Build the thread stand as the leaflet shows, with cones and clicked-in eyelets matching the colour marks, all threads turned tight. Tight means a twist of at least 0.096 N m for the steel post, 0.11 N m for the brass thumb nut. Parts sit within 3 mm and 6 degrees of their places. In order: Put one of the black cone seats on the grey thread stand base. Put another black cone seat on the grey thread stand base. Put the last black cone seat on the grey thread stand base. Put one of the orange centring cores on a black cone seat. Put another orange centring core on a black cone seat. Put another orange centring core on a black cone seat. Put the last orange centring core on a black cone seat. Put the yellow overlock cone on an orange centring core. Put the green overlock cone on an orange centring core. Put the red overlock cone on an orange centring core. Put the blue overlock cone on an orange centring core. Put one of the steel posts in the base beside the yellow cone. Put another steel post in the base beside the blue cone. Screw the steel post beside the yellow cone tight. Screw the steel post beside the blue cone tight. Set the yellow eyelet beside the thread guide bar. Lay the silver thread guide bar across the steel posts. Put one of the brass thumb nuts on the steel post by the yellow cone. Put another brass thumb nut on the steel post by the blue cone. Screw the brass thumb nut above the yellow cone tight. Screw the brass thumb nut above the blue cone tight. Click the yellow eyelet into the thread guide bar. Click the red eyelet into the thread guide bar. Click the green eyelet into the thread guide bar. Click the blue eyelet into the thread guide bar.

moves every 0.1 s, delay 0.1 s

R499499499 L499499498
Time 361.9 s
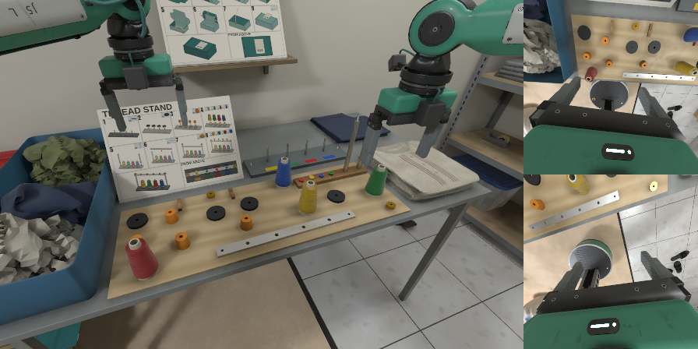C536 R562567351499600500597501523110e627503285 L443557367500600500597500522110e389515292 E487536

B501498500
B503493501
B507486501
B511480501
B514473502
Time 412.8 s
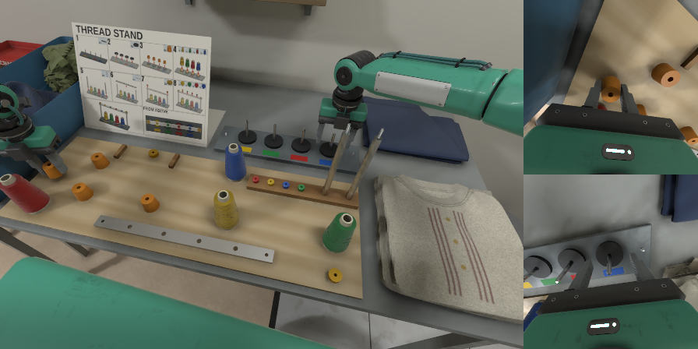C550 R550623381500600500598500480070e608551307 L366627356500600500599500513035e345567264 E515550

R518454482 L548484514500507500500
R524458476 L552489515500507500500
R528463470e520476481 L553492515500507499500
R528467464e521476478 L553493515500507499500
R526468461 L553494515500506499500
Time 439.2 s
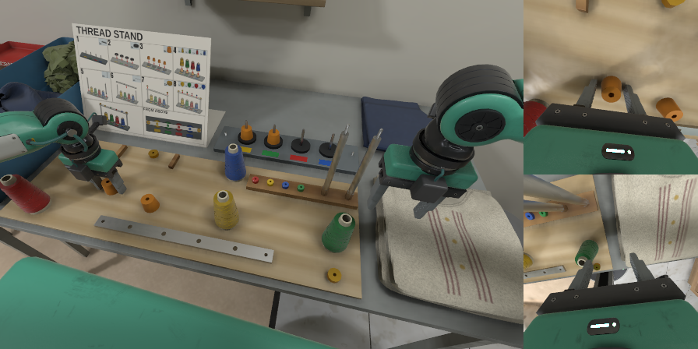C550 R558599310500600500598500480070e645530268 L402634346500600500598500479039e347562275 E515550

L501500499500500500461
hold
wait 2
L503493499
L506485500
L517480503
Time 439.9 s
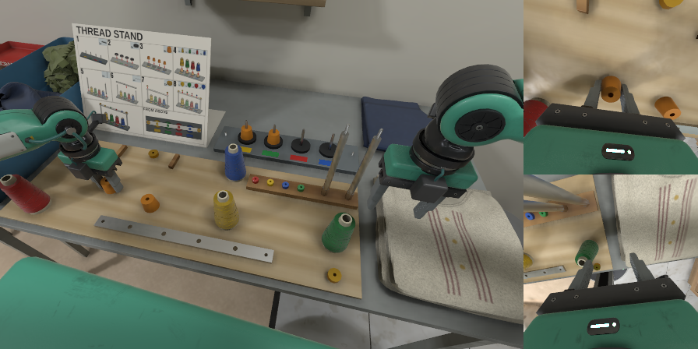C550 R559599310500600500598500480070e646530268 L403631346500600500598500479036e347562275 E515550

L529477507
L540478512
L547481515500500499500e516482538
L551483515e519479540
L551482514e522479539
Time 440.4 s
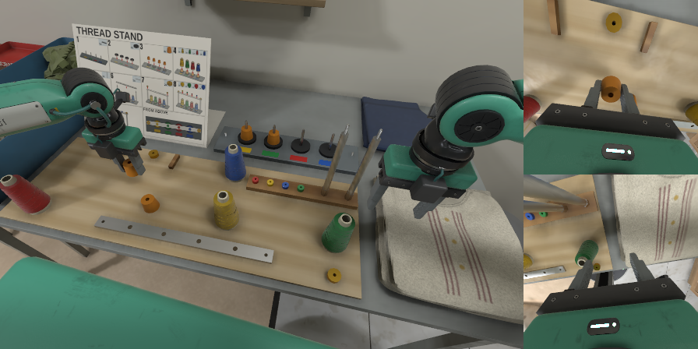C550 R559599310500600500598500480070e645530268 L424620353500600500598500480036e355553295 E515550

L551483514e525482538
L551482515e528481536
L551483515
L551482515
L551483514
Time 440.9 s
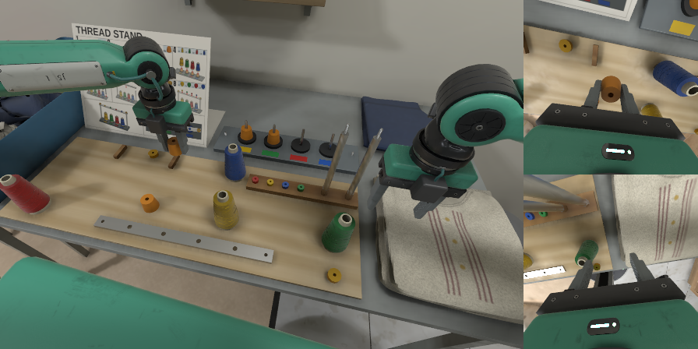C550 R558599310500600500598500480070e645530268 L452609362500600500598500480036e374540318 E515550

L551484514
L552487515e536489525
L553491515e539491524
L553496515e539496522
L553501515e540501521
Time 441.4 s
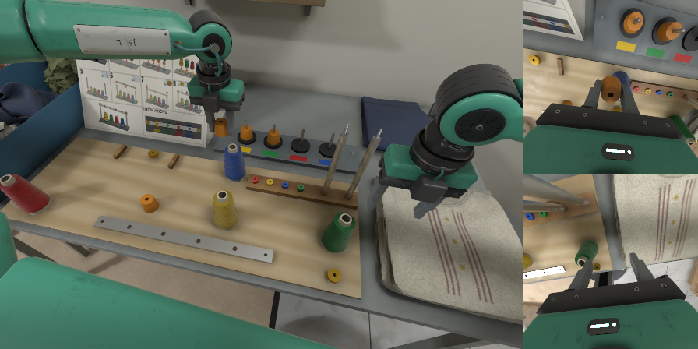C550 R558598310500600500598500480070e645530268 L480603371500600500598500479036e399533335 E515550

L553505516e541503519
L553506516
L553506516
L552506516
L549507514
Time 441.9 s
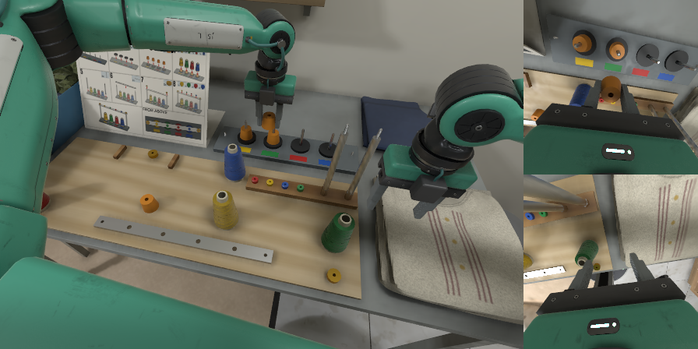C550 R558599310500600500598500480070e645530268 L509606380500600499598500480036e428535345 E515550

L545507513
L537508511
L528510509
L518510506
L510508502
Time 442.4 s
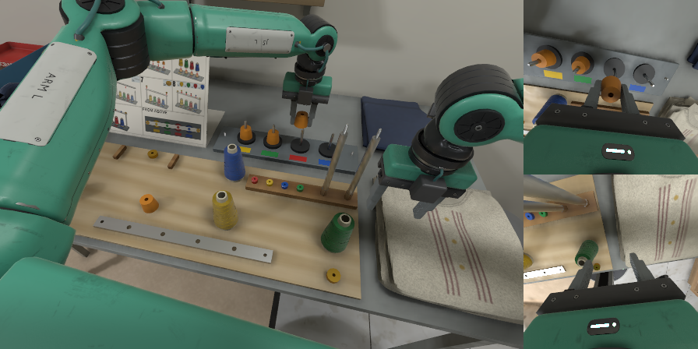C550 R558599310500600500598500480070e644530268 L527611386500600500598500480036e447540347 E515550

L504505500
hold
hold
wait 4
L500501500
hold
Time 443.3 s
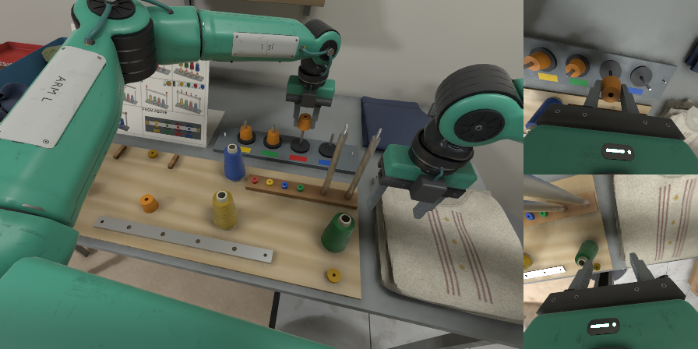C550 R558599310500600500598500480070e645530268 L528612387501600500598499479036e448541347 E515550

hold
hold
L501503499
L501505499e494502501
L500508498e493502501
L500511498
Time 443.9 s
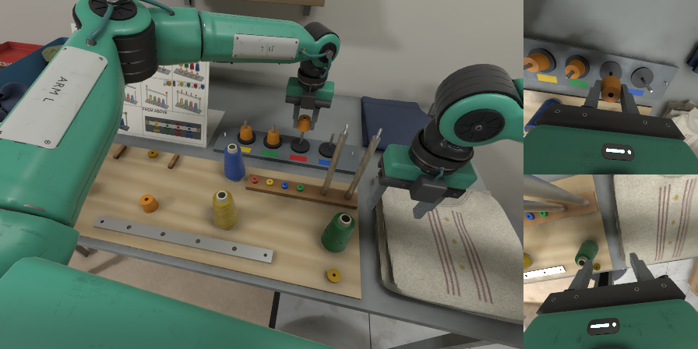C550 R558599310500600500598500480070e645530268 L528614387500600500598500479036e448541347 E515550

L501518499
L501525500
L500528499
L500525499
L501519499
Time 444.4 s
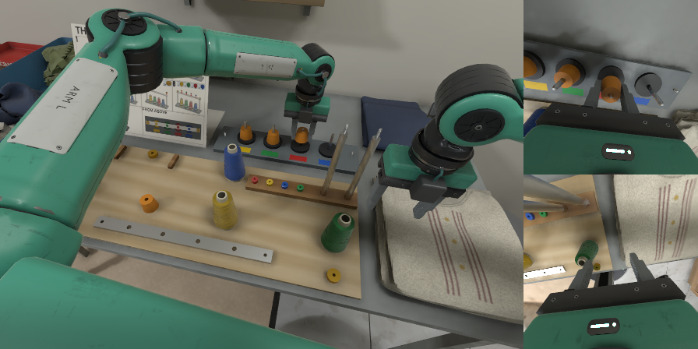C550 R558599310500600500598500480070e644530268 L528626386500600500598500479035e449548348 E515550

L501512499500500500517
L501506499
L501502499
hold
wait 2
L500494499
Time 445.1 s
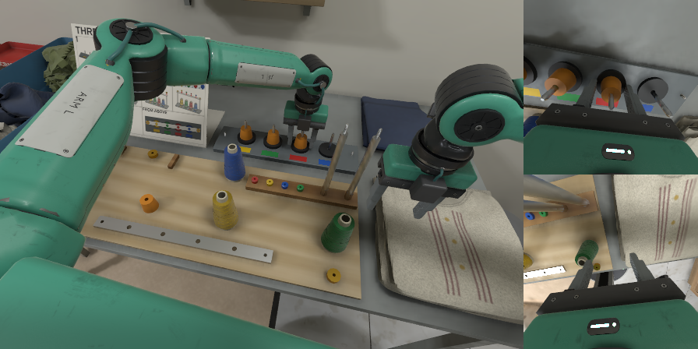C550 R558599310500600500598500480070e645530268 L528630387500600500598500479052e450550348 E515550

L500486499
L500474499
L497466497
L490463493
L481466488e467478496
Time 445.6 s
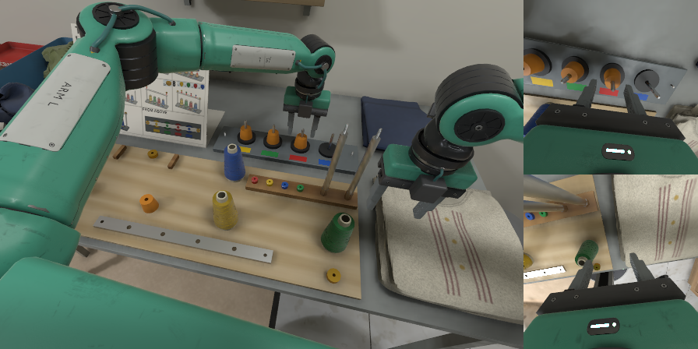C550 R558599310500600500598500480070e644530268 L526615385500600500598500480052e445542347 E515550

L470475483
L461485478500500501500
L456490475
L455492474
L455493474e443495485
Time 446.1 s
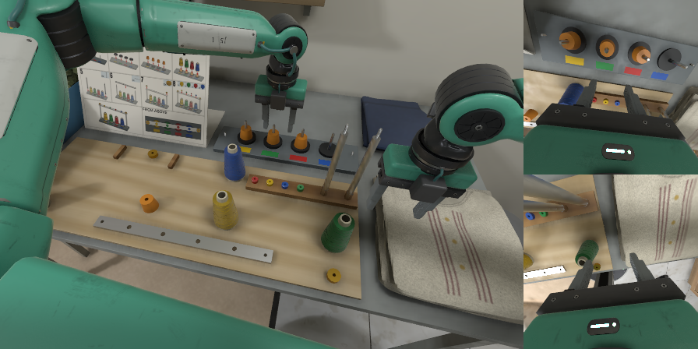C550 R558599310500600500598500480070e645530268 L507606375500600501598500479052e427534344 E515550

L455494474e442496481
L455496474e443500479
L455497474e443504476
L454498474e444507473
L454500474e444510470
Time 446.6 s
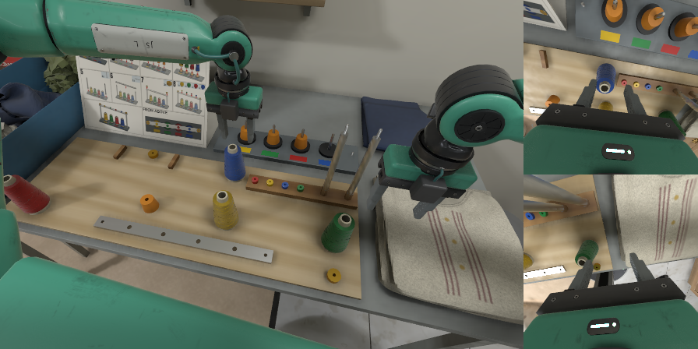C550 R558599310500600500598500480070e645530268 L479603360500600501598500480052e395532332 E515550

L455501474e445513467
L455504474e447516464
L456510475e450520462
L456514475e450525458
L457515475e453528455
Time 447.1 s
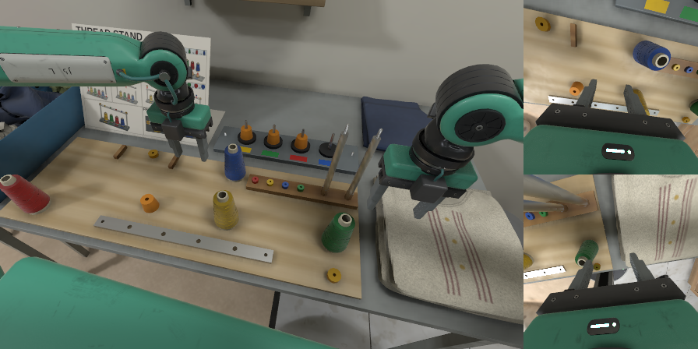C550 R558599310500600500598500480070e645530268 L454607346501600500598500479052e371539315 E515550

L458516475e455529451
L461516477
L466515480
L473516484
L481516488
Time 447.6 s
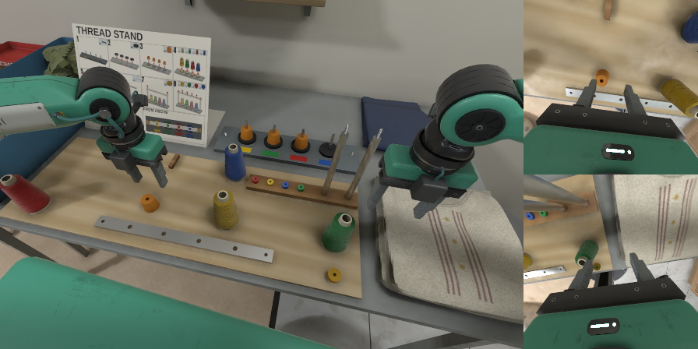C550 R558599310500600500598500480070e646530268 L434615335500600500598500479052e354552294 E515550

L490513493
L496510496
L499506498
hold
hold
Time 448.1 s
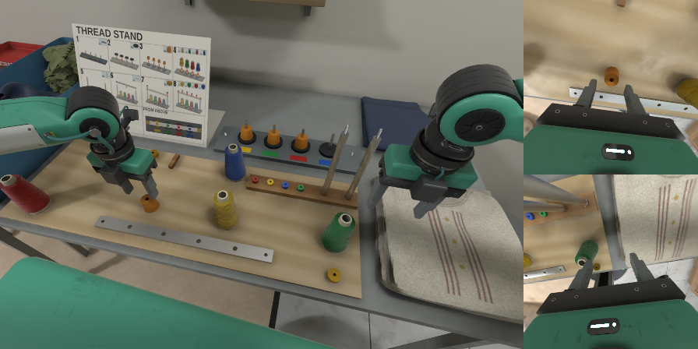C550 R558599310500600500598500480070e645530268 L430620333500600500598500479052e352555290 E515550

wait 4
L502500499
hold
hold
hold
L502508500
L503517500
L502525500
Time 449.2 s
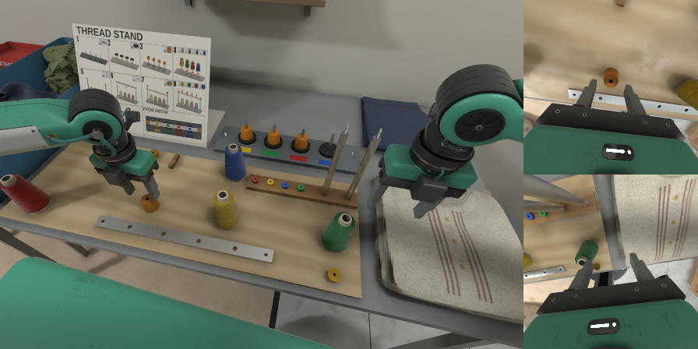C550 R558599310500600500598500480070e645530268 L431624334500600500598500479052e353555291 E515550

L502528499
L502523499
L502515499
hold
L501502499
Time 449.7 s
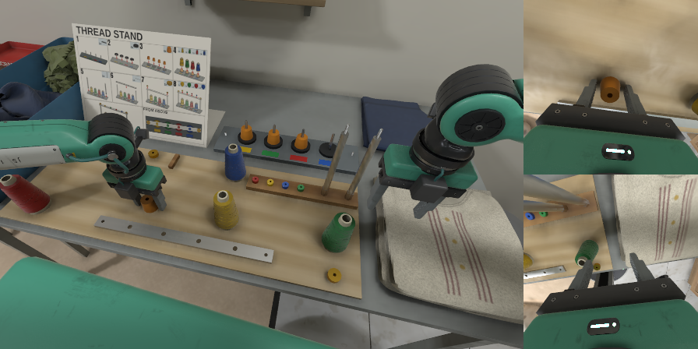C550 R558599310500600500598500480070e645530268 L431634334500600500598500479052e354556293 E515550

hold
L501500499500500500460
L501500499500500500460
L501500499500500500460
L502500499500500500490
L502500499500500500490
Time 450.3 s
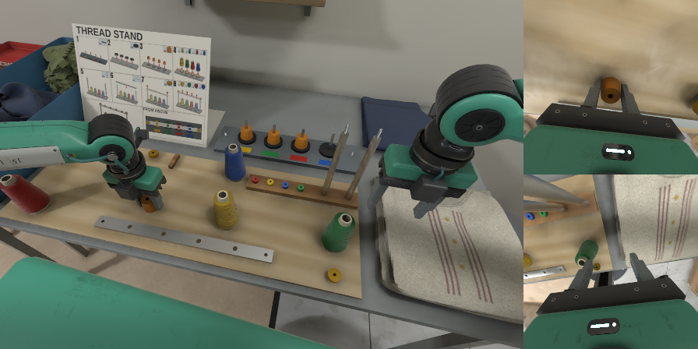C550 R558599310500600500598500480070e645530268 L431634334500600500598500479037e354556293 E515550

L501500499500500500490
hold
hold
hold
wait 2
L503494499
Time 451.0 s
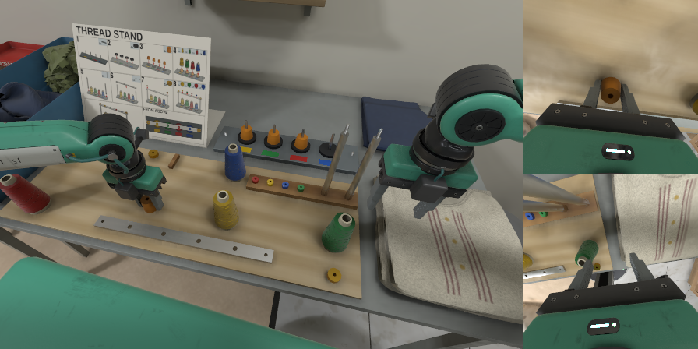C550 R558599310500600500598500480070e645530268 L431634334500600500598500479037e353556293 E515550

L506486500
L515477504
L525472509
L535471514
L543472516
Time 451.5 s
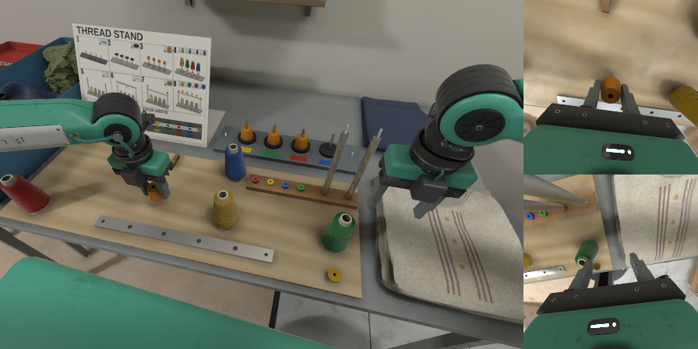C550 R558599310500600500598500480070e645530268 L441621338500600500598500479037e360550303 E515550

L546474517
L546474517
L546473517e529481527
L546474517e530481524
L547480518e532485523
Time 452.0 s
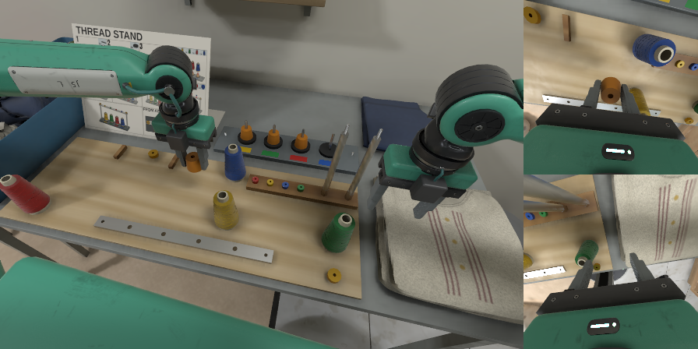C550 R558599310500600500598500480070e645530268 L466606348500600500598500480037e381538324 E515550

L549486519
L550492520
L551499520
L552501519
L552501519e540500516
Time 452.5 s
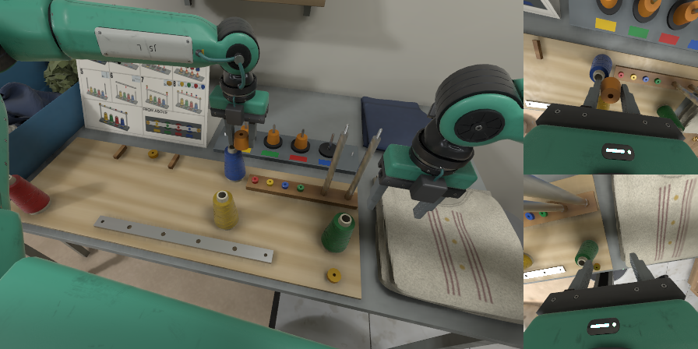C550 R558599310500600500598500480070e645530268 L490602358500600499598500480037e402533336 E515550

L552501520
L552501521
L551502520
L551502520
L551502521
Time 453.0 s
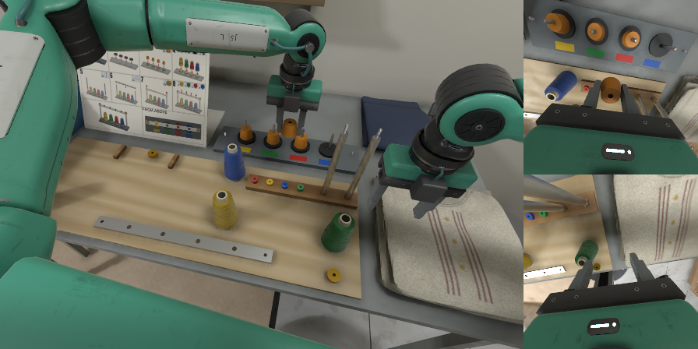C550 R558598310500600500598500480070e645530268 L522602371500600499598500479037e437535345 E515550

L550502520e543507502
L547506519
L543510517
L533516514
L522519510
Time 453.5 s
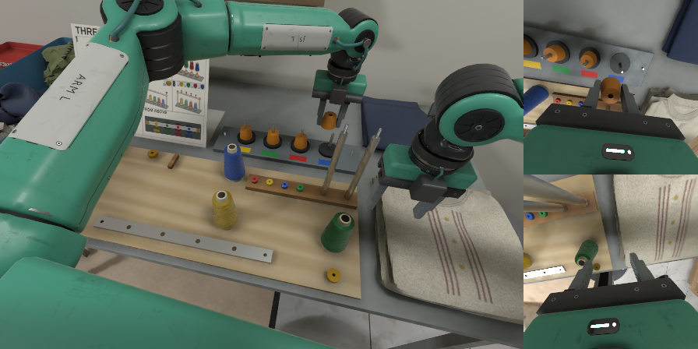C550 R558599310500600500598500480070e644530268 L544605380500600499598500479037e460539345 E515550

L512516506
L506512502
L503507500
hold
hold
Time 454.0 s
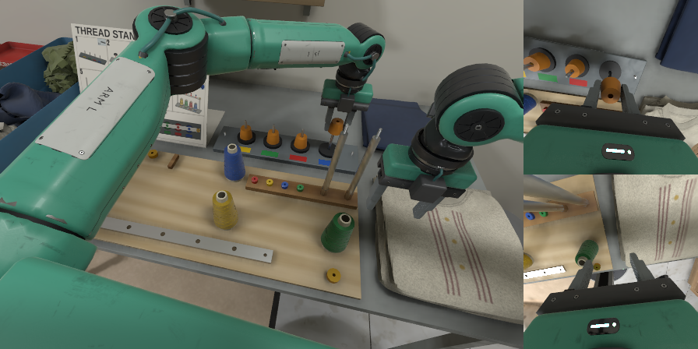C550 R558598310500600500598500480070e644530268 L549612382500600500598500479037e468545344 E515550

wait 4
L500501499
L499501499
hold
hold
hold
L500503499
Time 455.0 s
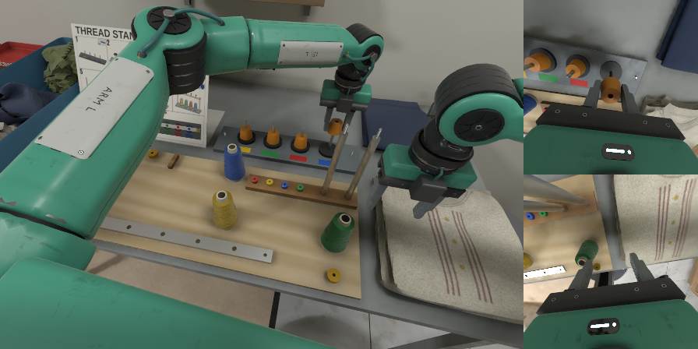C550 R558599310500600500598500480070e644530268 L549612382500600500598500479037e467545345 E515550

L500505499
L500508499
L500511499
L500518499
L500525499
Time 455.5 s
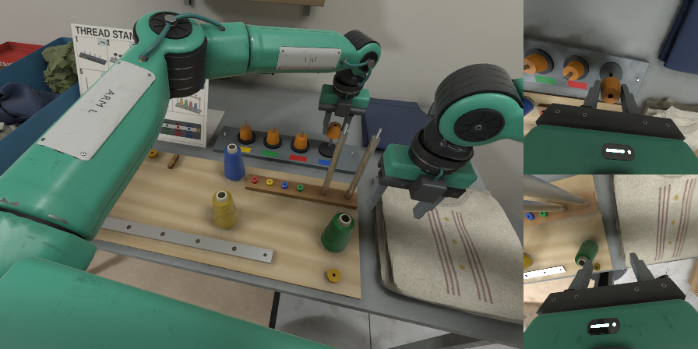C550 R558599310500600500598500480070e644530268 L548617382500600500598500479037e467548345 E515550

L500528499
L500526499
L500519499
L500512499501500500515
L500506499
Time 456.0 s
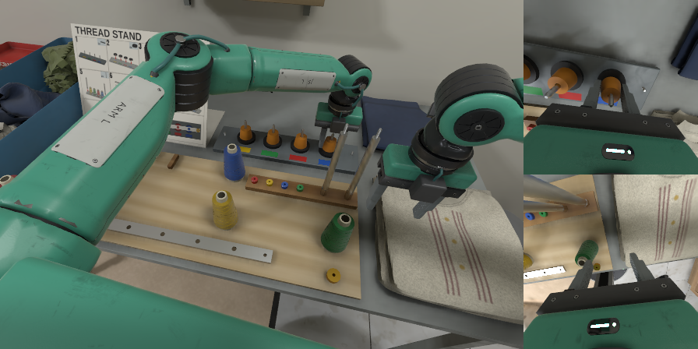C550 R558599310500600500598500480070e644530268 L548629382500600500598500479043e468554345 E515550

hold
hold
hold
hold
L501494499
L500486499
